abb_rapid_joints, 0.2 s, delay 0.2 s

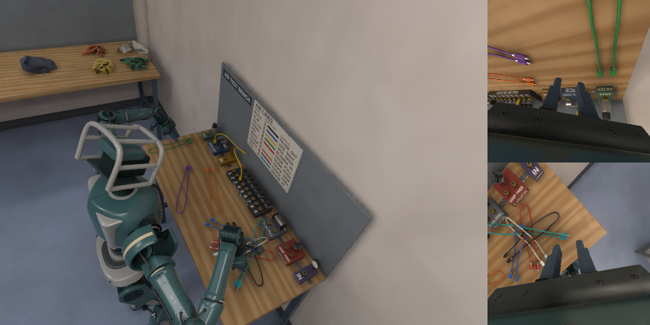R joints 135 89 -111 132 -90 103 -106, 336 -380 288, 26 -16 -95, -54 -84 0, 27. L joints 95 88 -111 74 -56 56 -59, 447 571 118, 44 -29 -85, 53 85 -2, 27. Torso joints 463. Base. Camera -42 -755 1344, 44 56 -70, 85 -51 13
T_ROB_R: MoveAbsJ [135.4,88.7,-110.6,132.4,-89.8,103.2,-106.1], vmax, fine, tool0;
T_ROB_R: g_MoveTo 26.8;
T_ROB_L: MoveAbsJ [94.8,87.8,-111.2,73.6,-56.5,55.5,-59.2], vmax, fine, tool0;
T_ROB_L: g_MoveTo 26.8;
Set_torso [462.9];
Set_base [0.0,0.0,0.0];

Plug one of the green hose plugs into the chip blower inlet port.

T_ROB_L: MoveAbsJ [88.3,87.9,-113.9,75.4,-51.9,29.6,-45.3], vmax, fine, tool0;
Set_base [0.1,0.2,0.0];
